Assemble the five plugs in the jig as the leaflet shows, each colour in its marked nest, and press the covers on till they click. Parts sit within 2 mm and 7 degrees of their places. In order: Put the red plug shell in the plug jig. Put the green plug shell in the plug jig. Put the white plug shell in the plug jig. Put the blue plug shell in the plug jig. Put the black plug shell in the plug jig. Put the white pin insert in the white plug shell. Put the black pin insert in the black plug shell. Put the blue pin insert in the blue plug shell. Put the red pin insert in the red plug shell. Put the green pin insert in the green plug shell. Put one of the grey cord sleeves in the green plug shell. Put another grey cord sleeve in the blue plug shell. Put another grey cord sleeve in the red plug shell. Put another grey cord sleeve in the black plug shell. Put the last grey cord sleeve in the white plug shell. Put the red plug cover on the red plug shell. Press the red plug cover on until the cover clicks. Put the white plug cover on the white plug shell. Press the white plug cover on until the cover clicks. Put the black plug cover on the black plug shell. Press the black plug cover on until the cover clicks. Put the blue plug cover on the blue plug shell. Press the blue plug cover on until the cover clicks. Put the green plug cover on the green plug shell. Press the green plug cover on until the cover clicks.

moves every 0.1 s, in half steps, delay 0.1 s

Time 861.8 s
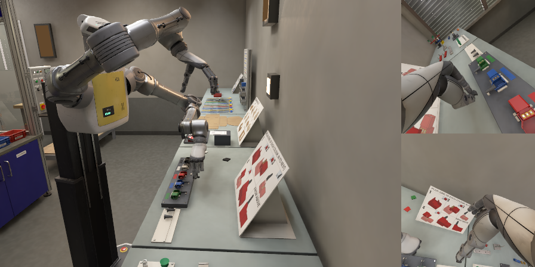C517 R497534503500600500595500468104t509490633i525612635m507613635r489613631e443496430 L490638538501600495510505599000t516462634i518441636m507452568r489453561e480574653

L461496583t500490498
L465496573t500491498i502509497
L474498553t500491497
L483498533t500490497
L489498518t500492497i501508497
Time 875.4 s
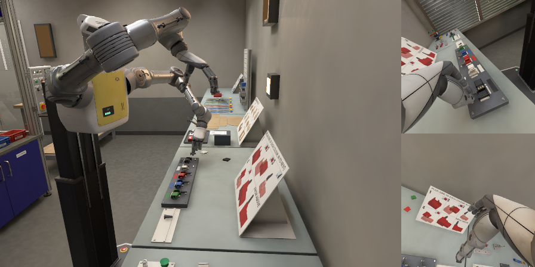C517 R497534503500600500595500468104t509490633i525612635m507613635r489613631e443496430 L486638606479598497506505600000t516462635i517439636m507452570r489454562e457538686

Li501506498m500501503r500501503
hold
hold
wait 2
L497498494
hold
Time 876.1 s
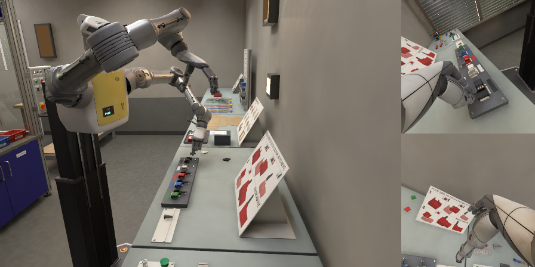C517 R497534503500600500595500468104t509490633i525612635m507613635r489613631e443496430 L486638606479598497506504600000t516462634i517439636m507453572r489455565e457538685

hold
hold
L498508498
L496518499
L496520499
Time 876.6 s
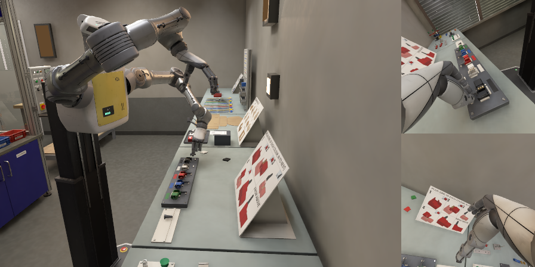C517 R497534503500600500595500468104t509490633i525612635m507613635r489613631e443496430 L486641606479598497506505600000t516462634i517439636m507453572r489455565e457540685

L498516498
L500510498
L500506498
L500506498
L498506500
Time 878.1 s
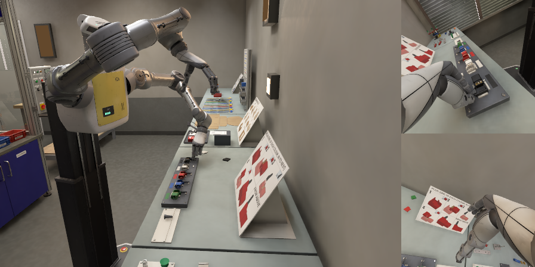C517 R497534503500600500595500468104t509490633i525612635m507613635r489613631e443496430 L487646605479598497506504600001t516463635i517439636m507453573r489455565e458544684

Lt500501499
Lt500501500i500499500
Lt499503500i499497500
Lt499504500i499496500
Lt499502500i499495500m500500502r500501502
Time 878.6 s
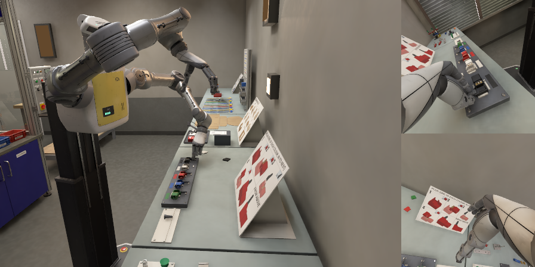C517 R497534503500600500595500468104t509490633i525612635m507613635r489613631e443496430 L487646605479598497506504600006t516466634i517436636m507453572r489455565e458544684

Lm500501504r500501504
L498494498t500499500m500502504r500501505
L498476498m500501504r500500504
L497454494e504466501
L493446473t500502500i500498499m499499502
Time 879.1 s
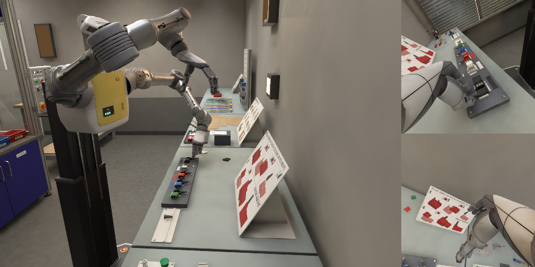C517 R497534503500600500595500468104t509490633i525612635m507613635r489613631e443496430 L487641605479598497506504600007t516466634i516432636m507454578r489456570e458540685

L490452443m499499502r500500501
L489472411
L485490387
L483498375500500500500
L485498373
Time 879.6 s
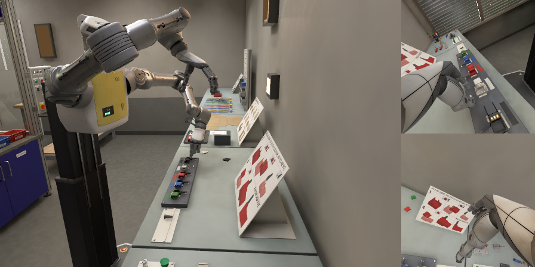C517 R497534503500600500595500468104t509490633i525612635m507613635r489613631e443496430 L484634580478598498507504600010t515468634i517431635m506453580r489456571e466548678

L483498373
L481498373
L483498373
L483498373
L483498373
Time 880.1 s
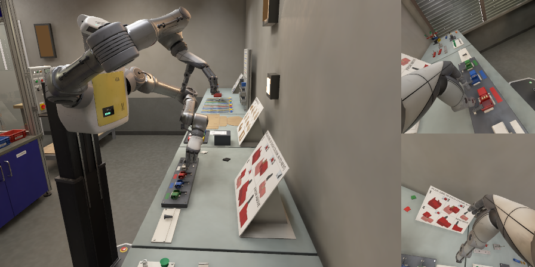C517 R497534503500600500595500468104t509490633i525612635m507613635r489613631e443496431 L480634546478598498507504600010t515468634i517431635m506453580r489456571e479570656

L483500373
L485500373500502498500
L483498373
L483498373
L483500373
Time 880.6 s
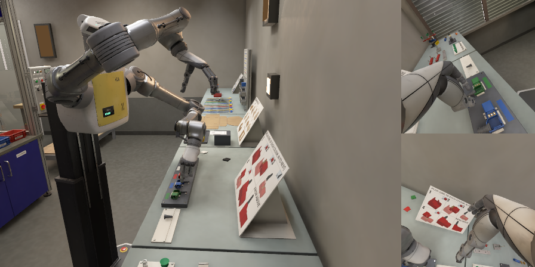C517 R497534503500600500595500468104t509490633i525612635m507613635r489613631e443496431 L476634511478598499508503600010t515468634i517431635m506453580r489456571e488584625

L483500373498500498500
L483500375
L484502379
L486506391
L490516425
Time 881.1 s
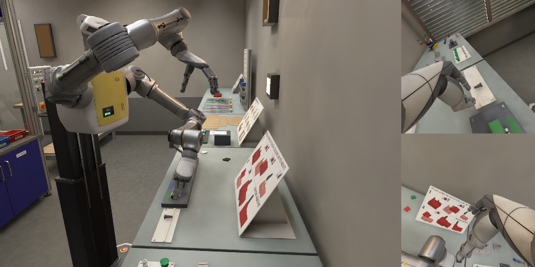C517 R497534503500600500595500468104t509490633i525612635m507613635r489613631e443496431 L472635478478598499508503600010t515468634i517431635m506453580r489456571e488588591

L493522461
L498520486
L500514500
hold
L498502502
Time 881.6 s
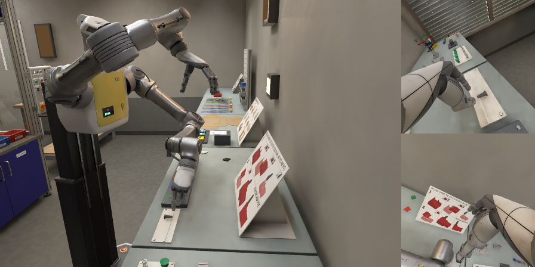C517 R497534503500600500595500468104t509490633i525612635m507613635r489613631e443496431 L472639472479598498508504600010t515468634i517431635m506453580r489456571e486590586

hold
hold
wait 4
L499498504
hold
hold
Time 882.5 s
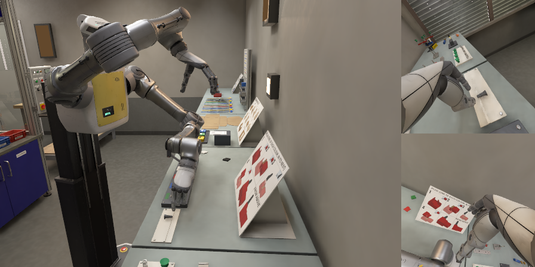C517 R497534503500600500595500468104t509490633i525612635m507613635r489613631e443496431 L472640472479598498508504600010t515468634i517431635m506453580r489456571e485590587

hold
L484508501
L471522499
L467536497
L473544496
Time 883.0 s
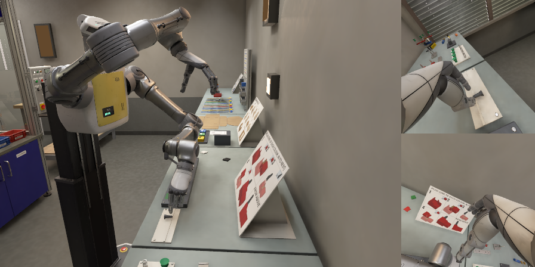C517 R497534503500600500595500468104t509490633i525612635m507613635r489613631e443496431 L467644472479598498508504600010t515468634i517431635m506453580r489456571e482593586

L484536501
L494520501
hold
L498500502
Lt501498500
Lt501495500i500503500
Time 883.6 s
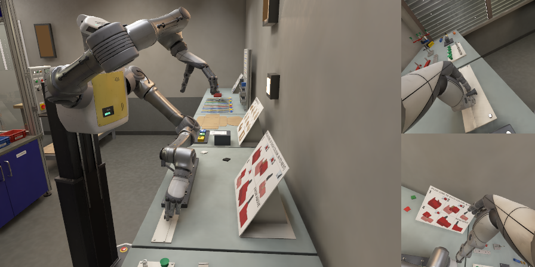C517 R497534503500600500595500468104t509490633i525612635m507613635r489613631e443496431 L466650472479598498508504600010t516468634i517431635m506453580r489456571e480596585

hold
Lt501495500i500503500
Lt501496500i500504500
Lt501496500
Lt501496500i501504500
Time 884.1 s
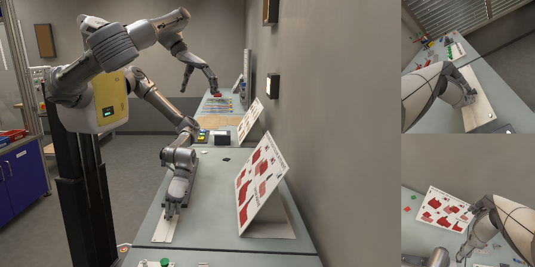C517 R497534503500600500595500468104t509490633i525612635m507613635r489613631e443496431 L466650472479598498508504600001t516462634i517436635m506453580r489456571e480596585

Lt501496500i501504500
Lt500498500i500501500
Lt500494498i500505498m500500499r500500499
Lt501491497i501508497m500500496r500500497
Lt501492497
Lt501491497i501508498r500500497
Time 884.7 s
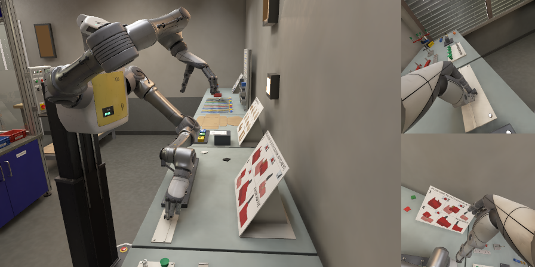C517 R497534503500600500595500468104t509490633i525612635m507613635r489613631e443496431 L466650472479598498508504600000t517460634i517438635m506453577r489456569e480596586

Lt501491498m500500497r500500497
Lt501494498i501505498m500500497r500500497
Li501505498m500500497r500500497
L498494502t501493498i501506498m500500497r500499497
L498484502t500496499i500504499
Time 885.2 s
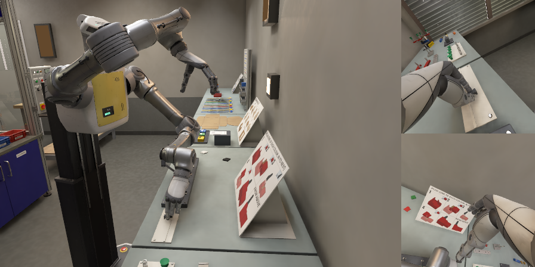C517 R497534503500600500595500468104t509490633i525612635m507613635r489613631e443496431 L466650472479598498508504600000t517460634i517437635m507453573r489456565e480596586

L498472500m500500499r500499500
L501466506m500500501
L517470530r500500502
L537478555
L550486569e531472564
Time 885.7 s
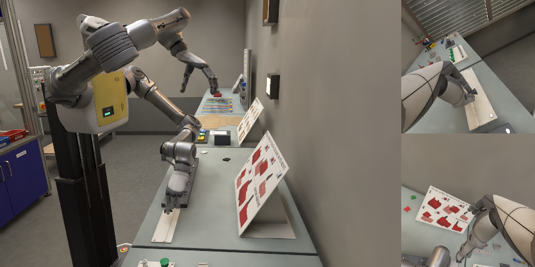C517 R497534502500600500595500468104t509490633i525612635m507613635r489613631e443496430 L468643476479598498508504600000t517460634i517437635m507453573r489455565e484593592

L555492576t501494499i501505499
L556494578t501493498i501506498r500500499
L556496578t501493498i501507498m500500499r500500498
L552496579t501492497i501508497m500499498r500499498
L548496581502502500500t501491497i501508497m500500497r500499498
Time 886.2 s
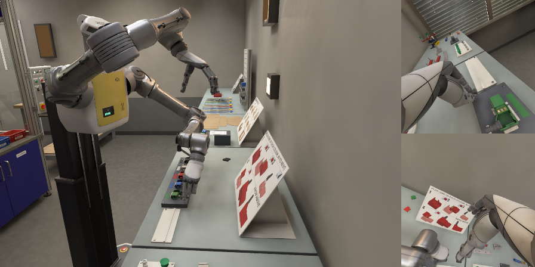C517 R497534503500600500595500468104t509490633i525612635m507613635r489613631e443496430 L484641496479598497508505600000t517460634i517437635m507453572r489455564e490585612

L539496587t501491497m500500497r500499498
L529496588t500491498m500499497r500499498
L519496592t500491498
L511496593
L506496594
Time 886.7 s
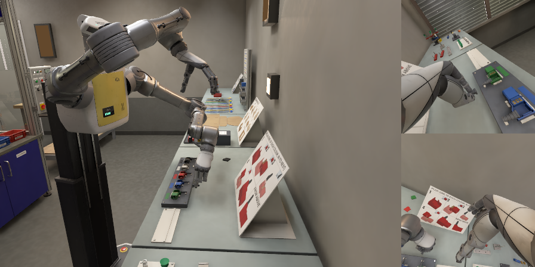C517 R497534503500600500595500468104t509490633i525612635m507613635r489613631e443496430 L493640521480598498508504600000t517460635i517438635m507451568r489453561e488578634

L506496594
L506496594
L503496593500502502500
L493496592
L485496594
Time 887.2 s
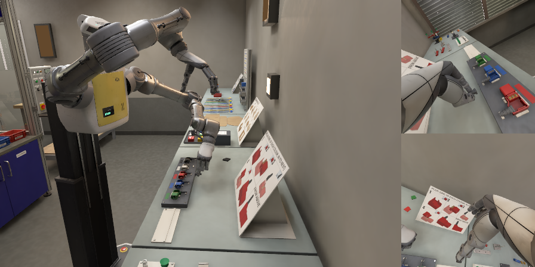C517 R497534503500600500595500468104t509490633i525612635m507613635r489613631e443496430 L495640547480598497509505599000t517460635i517438635m507451568r489453561e481568656

L477496591e468454564
L470496590
L468496588
L469496584
L473498569
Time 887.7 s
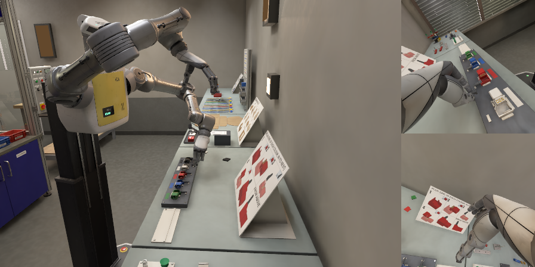C517 R497534503500600500595500468104t509490633i525612635m507613635r489613631e443496430 L488639573480598497509504599000t517460635i517438635m507451568r489453561e469555674

L480498548
L488498528502502502500t500493497i501507498r500500499
L494498513t500495498i500504499m500501501r500501500
L495498505t500496498m500501503r500501502
Lt500496499m500501504r500501503
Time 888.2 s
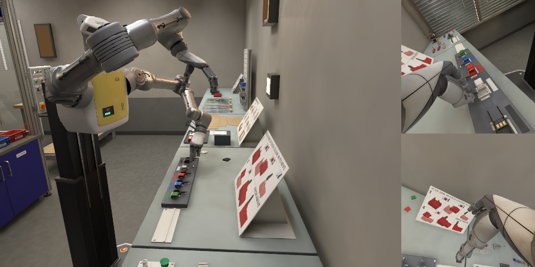C517 R497534503500600500595500468104t509490633i525612635m507613635r489613631e443496430 L485638583479598498510504599000t517460634i517437635m507452569r489454561e466550678

Lt500496499r500501503
hold
hold
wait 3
L497498496
L497498494
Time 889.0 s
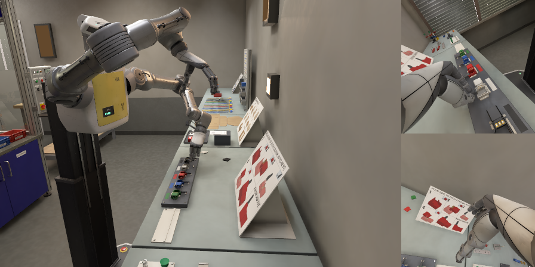C517 R497534503500600500595500468104t509490633i525612635m507613635r489613631e443496430 L484638583479598499510504599000t517460634i517437635m507452572r489455564e466550678

hold
hold
hold
L496510499
L495520497
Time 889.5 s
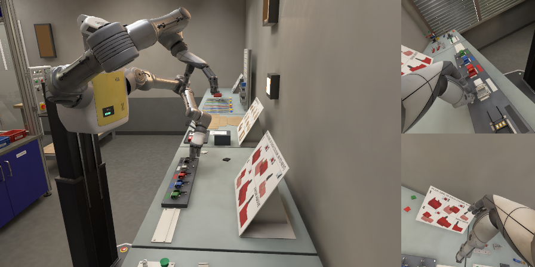C517 R497534503500600500595500468104t509490633i525612635m507613635r489613631e443496430 L484639582479598499510504599000t517460634i517437635m507452572r489455564e466551678

L495522497
L498518498
L500510500500500498500
L502504498
L500504498
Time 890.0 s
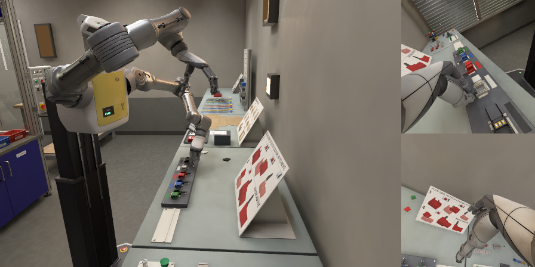C517 R497534503500600500595500468104t509490633i525612635m507613635r489613631e443496430 L484644582479598498510504599000t517460634i517437635m507452572r489455564e466554677

L498506498
L498508498
L498506498
L496502499
hold
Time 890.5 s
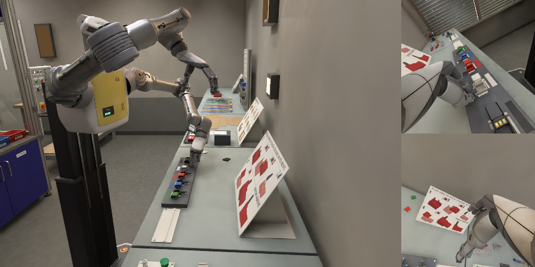C517 R497534503500600500595500468104t509490633i525612635m507613635r489613631e443496430 L485646582479598498510504599000t517460634i517437635m507452572r489455564e466556676

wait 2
Lt500498499i500502499m500500501
Lt500499500i500500501m500500499
Lt500501500i500499500m500500499
Lm500500499
Lt500501500i500499499m500500501
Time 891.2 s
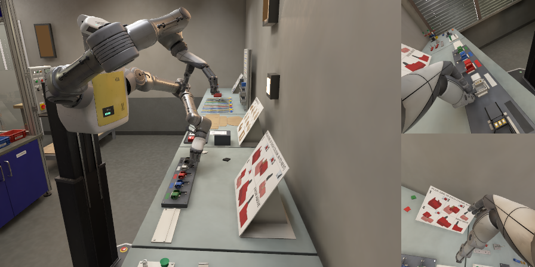C517 R497534503500600500595500468104t509490633i525612635m507613635r489613631e443496430 L484646582479598498510504599001t516462635i517436636m507452572r489455564e466556676

Lt500501500i500498500
Lt499504500i499496500
Lt499503500i499497500
Lt500503500i500499500m500500502r500501502
Lr500501505
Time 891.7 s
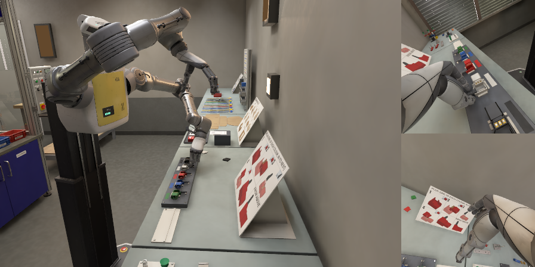C517 R497534503500600500595500468104t509490633i525612635m507613635r489613631e443496430 L484646582479598498510504599007t516465635i517433635m507452573r489455565e466556676

L498494498m500500502r500501505
L498484498m500500502r500500504
L498468500i499500500m500500502
L498452498m500500502r500500502
L498450498m500500502
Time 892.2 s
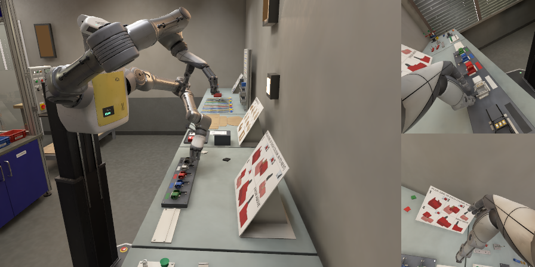C517 R497534503500600500595500468104t509490633i525612635m507613635r489613631e443496430 L485639582480598498510504599007t516466635i517433635m507452576r489456570e466552678

L496466499m500500502
L496482499m500500502
L498492498m499500502
hold
L498498498m500500502
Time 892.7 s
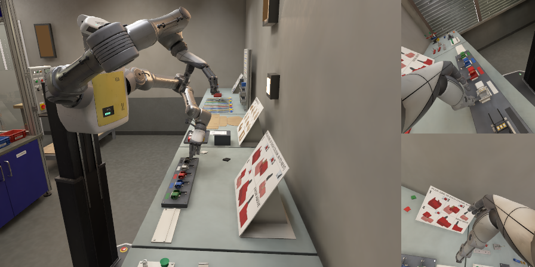C517 R497534503500600500595500468104t509490633i525612635m507613635r489613631e443496430 L484635582479598498510504599007t516466635i517433635m506453579r489456571e465548678

hold
Lt500501500i500497501
Lt498510502i499487503
Lt496526502i499471502
Lt494537499i500462498
Lt495534497i501469496
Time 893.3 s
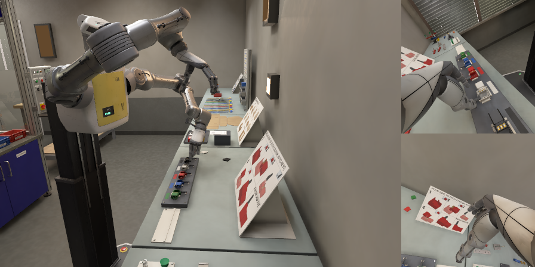C517 R497534503500600500595500468104t509490633i525612635m507613635r489613631e443496430 L484635582479598498510504599044t512489637i516405638m507453581r489456571e465548678

hold
hold
hold
hold
L514496498500492502500t501494501i500503501
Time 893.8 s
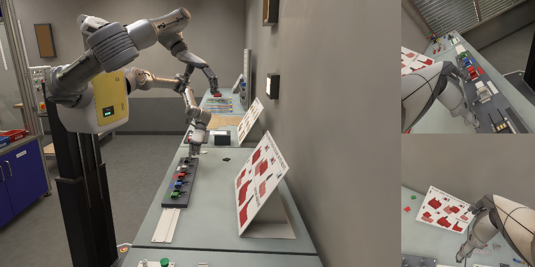C517 R497534503500600500595500468104t509490633i525612635m507613635r489613631e443496430 L484635582479598498510504599073t509510633i517388634m507453581r489456571e465548678

L536496496500482502500t502491501i500506501
L564496493501466504500t502488501i500509501
L590498491501452508500t502489500i500510500e516506487
L610498492501442508500t502490498i500510500
L622498492499436508500t502490495i499510497
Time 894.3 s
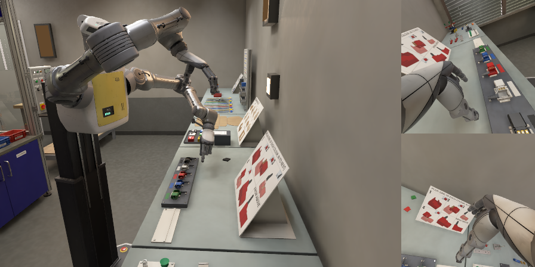C517 R497534503500600500595500468104t509490633i525612635m507613635r489613631e443496430 L505634580475596491474502597051t511494634i517402636m507453581r489456571e468550676

L626498489497434509500t502491491i499510493
L624498490497432509500t503490490i500510490
L624496492495432507500t502490493i500510491
L622498492495432505500t502491497i501510495
L612508492494436503500t499502503i500501501m500500499
